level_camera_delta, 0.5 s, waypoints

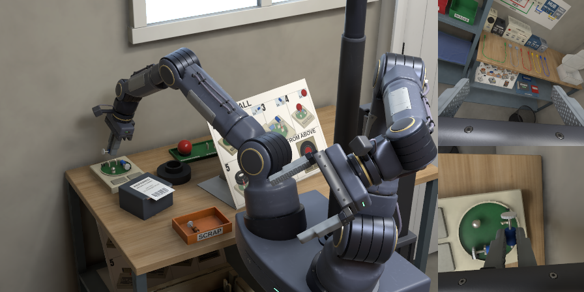R -345 1089 2063, -32 95 6, -49 -22 85, 13. L 117 653 1031, -88 45 -14, -34 -40 85, 110. Base. Camera 1172, 0 46 89, 100 0 0

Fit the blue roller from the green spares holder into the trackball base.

R499505500499500501487 L500500500500500500500 B500500500
